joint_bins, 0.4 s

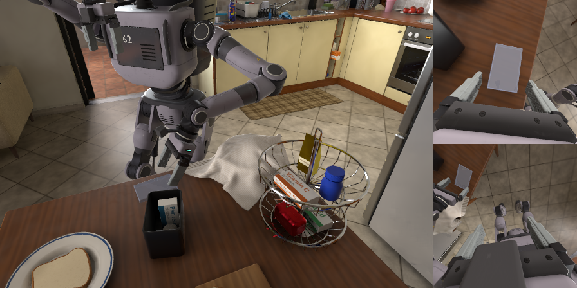R joints 124 1 -86 82 -56 98 -95, 339 45 377, 0 0 -100, 0 -100 0, 94. L joints 31 67 -48 111 -113 52 -1, 454 295 48, 42 -32 -85, -61 -79 0, 94. Torso joints 337. Camera 967 703 568, -76 -35 -55, -41 91 -2

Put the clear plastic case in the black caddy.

128 128 128 128 128 128 128 255 127 127 127 127 126 127 128 255 128
